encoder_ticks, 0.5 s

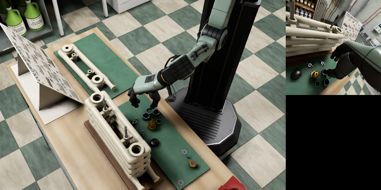R joints 8 13 102 -36 -101 63, 564 -187 140, 1 -1 -100, 13 -99 1, 44, tips 19 24 149, 31 87 150, 8 87 149, -14 48 80. Torso joints 792. Base. Camera 1227 77 1126, -56 -23 -79, -38 93 0
2143,2194,3211,1633,903,2763,44,19,24,149,31,87,150,8,87,149,-14,48,80,792,0,0,2048

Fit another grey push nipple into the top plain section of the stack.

2137,2174,3109,1621,926,2930,44,19,24,148,31,87,150,8,88,149,-14,48,80,792,0,0,2048
